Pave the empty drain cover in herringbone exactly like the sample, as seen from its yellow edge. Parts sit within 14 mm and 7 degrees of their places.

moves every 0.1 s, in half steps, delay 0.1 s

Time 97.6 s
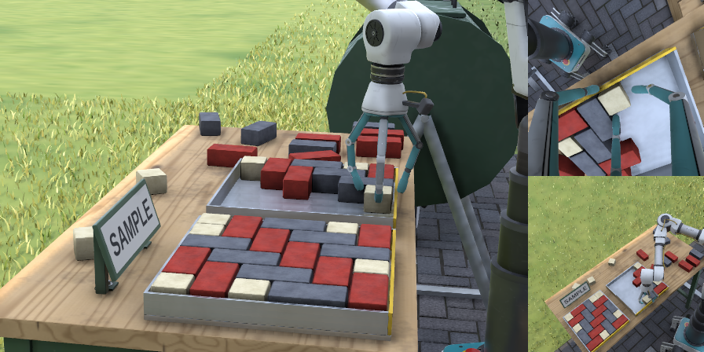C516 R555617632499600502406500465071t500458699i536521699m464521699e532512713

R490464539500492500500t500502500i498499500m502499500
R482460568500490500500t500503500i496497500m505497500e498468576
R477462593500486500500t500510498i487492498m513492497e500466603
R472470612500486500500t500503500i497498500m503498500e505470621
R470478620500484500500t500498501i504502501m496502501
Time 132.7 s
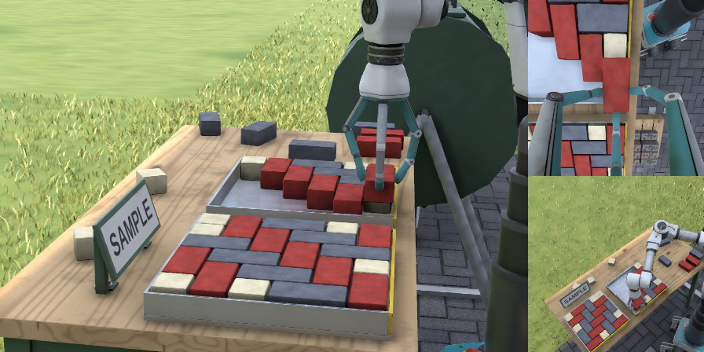C516 R551605607501600503578501437050t500468698i529516699m476515698e538509693

R501496502t501525493m523486492
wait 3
Rt501525493i467476486m522486492
hold
R503498497
R500504496503502501500
R500514496
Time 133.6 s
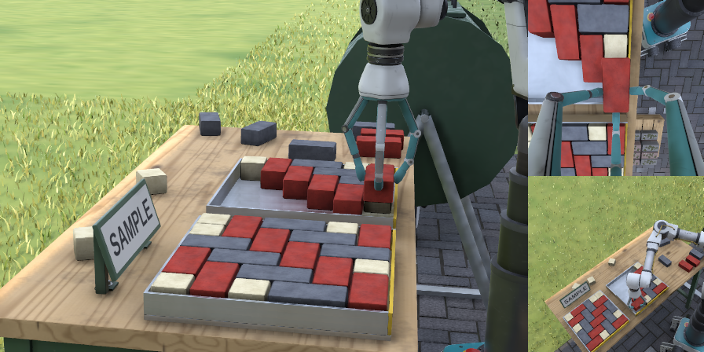C516 R551605607501600503578501437050t500467698i529516699m475515698e538509693

R501528497t501525493i467475486m522486493
R504536499
R504540499
R502536499
R502528499t501525493m521487493
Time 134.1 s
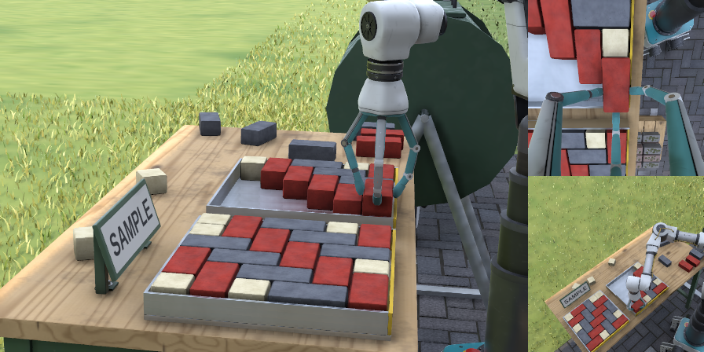C516 R551613607501600504577502437050t500467698i529516699m475514698e538514692

R502518499
R502508499
R502506499t501513497i483487494m511493497
R502504499t500499500i500500501m500500501
Ri501500500m499500500
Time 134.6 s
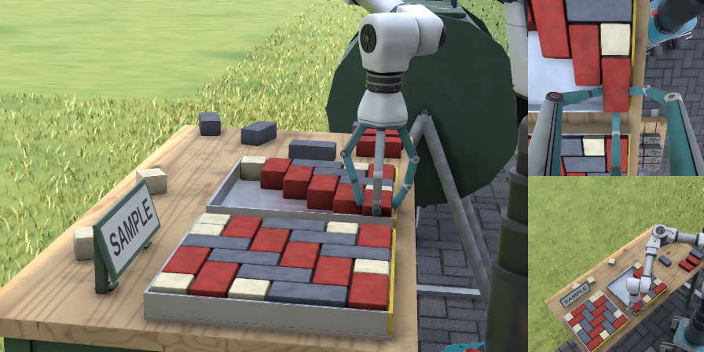C516 R551616607500600504577502437051t500466698i529517699m475514698e538516691

R500498496t500499500i502500500m498501500
R502498495t500498500i502500500m497502500
Rt500497500i503501500m497502500
R503498497t500494501i505503500m492505501
Ri504503500m492504501
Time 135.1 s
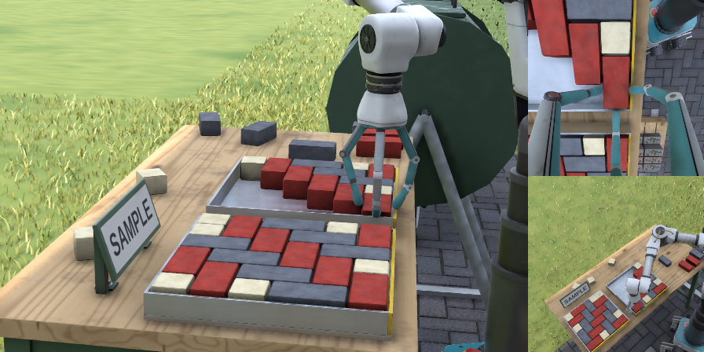C516 R551616606501600504577502437061t500462699i533519700m471517698e538516690

Rm494503501
Rt500499500
R502496499
R503492501m499501500e501488502
R498482512e496486512
R492470529500502500500e490476530
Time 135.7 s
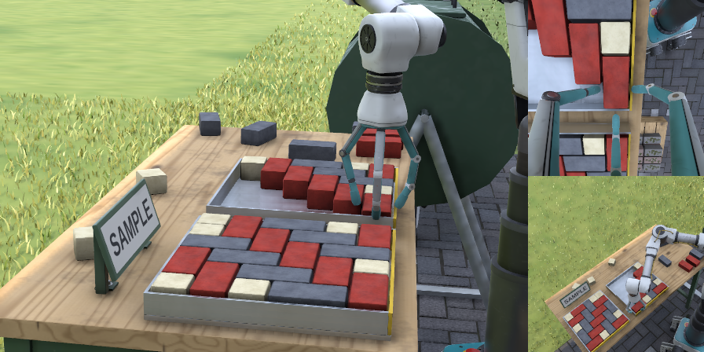C516 R551616607501600504577502437069t500459699i536520700m465520699e538515691

R481462555500504500500t500502500i497498500m503498500e481476559
R471460585498506501500t500508499i490495499m510494499e475468588
R465468607498506501500t500502500i497499500m502498500e473470610
R462476621500506500500t500498500i502501500m498501500e476470624
R460484626500506500500t500496501m495503501
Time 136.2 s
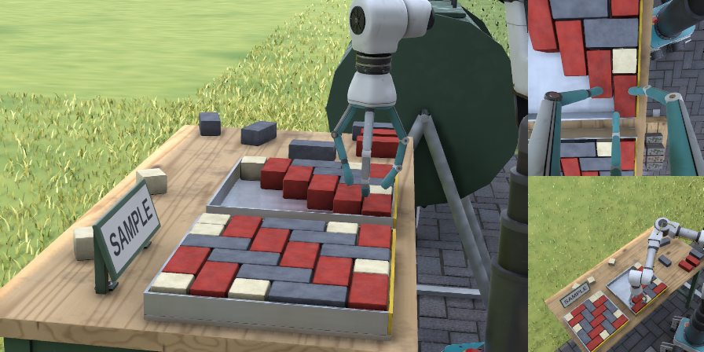C516 R545609621500600503575502434058t500463699i530518699m470517699e533508709

R458490627500506500500
R460496626500506500500i501501500
R460498626502506499500e502492624
R460498626502506499500e509492621
R459498624500506500500e517490624
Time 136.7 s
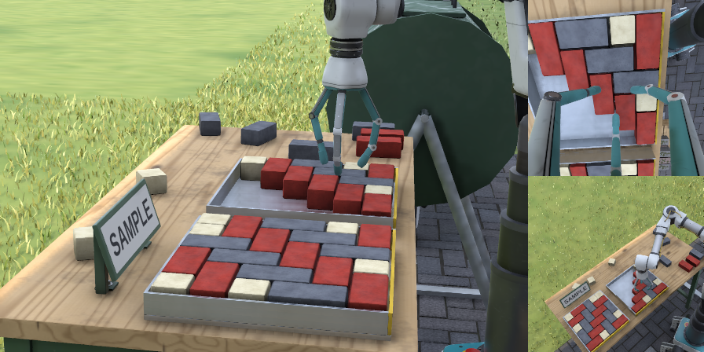C516 R536608649500600503572501431066t500460700i534520699m466520700e532506737

R461498623500506500500
R459498624500506500500
R460498626500506500500
R460498626500506500500
R460498626500506500500e549504612
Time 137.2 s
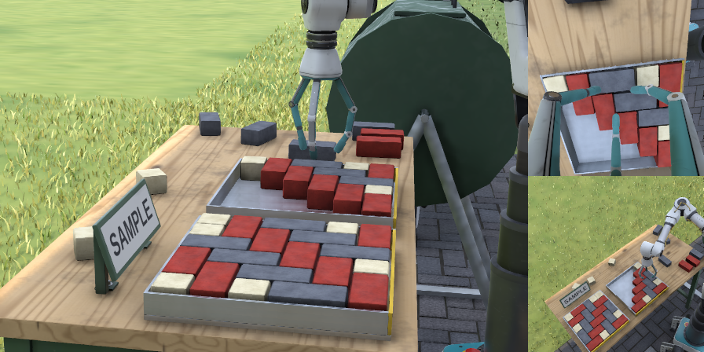C516 R527608676501600502569500428066t500460700i534520699m466520700e539506764

R461498623501506502500e552504604
R459498624501506502500e557504600
R459498624501506502500e559512595
R460498626500508500500e563512589
R460498626e563514583
